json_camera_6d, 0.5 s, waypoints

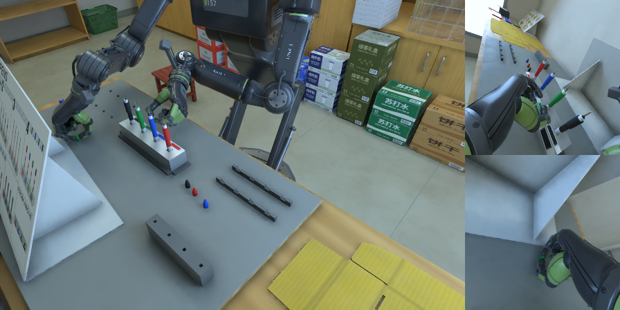R -435 -43 869, 4 75 66, -96 21 -18, 1, tips 18 34 106, 19 56 108, 6 44 65, -10 40 58, -21 39 53. L -215 -91 815, -69 70 -17, -64 -49 59, 8, tips 18 -31 106, 18 -64 108, 6 -43 74, -10 -40 66, -22 -39 60. Base. Camera 1361, -3 -75 -66
{"right": {"position": [-0.435, -0.043, 0.869], "rotation": [0.271, 0.630, -0.728, -0.962, 0.206, -0.180], "gripper": 0.001, "thumb": [0.018, 0.034, 0.106], "index": [0.019, 0.056, 0.108], "middle": [0.006, 0.044, 0.065], "ring": [-0.010, 0.040, 0.058], "little": [-0.021, 0.039, 0.053]}, "left": {"position": [-0.215, -0.091, 0.815], "rotation": [-0.329, -0.518, -0.790, -0.642, -0.491, 0.589], "gripper": 0.008, "thumb": [0.018, -0.031, 0.106], "index": [0.018, -0.064, 0.108], "middle": [0.006, -0.043, 0.074], "ring": [-0.010, -0.040, 0.066], "little": [-0.022, -0.039, 0.060]}, "base": [0.000, 0.000, 0.000]}

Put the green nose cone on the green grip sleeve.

{"right": {"position": [-0.422, -0.079, 0.857], "rotation": [0.272, 0.624, -0.733, -0.962, 0.205, -0.182], "gripper": 0.000, "thumb": [0.018, 0.040, 0.103], "index": [0.020, 0.049, 0.105], "middle": [0.007, 0.045, 0.062], "ring": [-0.010, 0.041, 0.057], "little": [-0.021, 0.040, 0.052]}, "left": {"position": [-0.229, -0.082, 0.807], "rotation": [-0.329, -0.518, -0.790, -0.642, -0.490, 0.589], "gripper": 0.008, "thumb": [0.018, -0.031, 0.106], "index": [0.018, -0.064, 0.108], "middle": [0.006, -0.044, 0.074], "ring": [-0.010, -0.040, 0.066], "little": [-0.021, -0.040, 0.059]}, "base": [0.000, 0.000, 0.000]}
